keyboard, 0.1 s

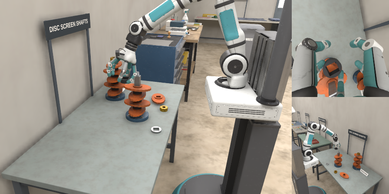R -127 407 1156, -37 92 -15, -14 11 98, 88, tips 0 -52 146, 49 -16 147, 30 42 147, -30 44 146, -49 -18 146. Base. Camera 703, 1 41 91, 100 -2 0

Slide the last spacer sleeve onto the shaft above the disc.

> d11 r8 w19 e1 x15
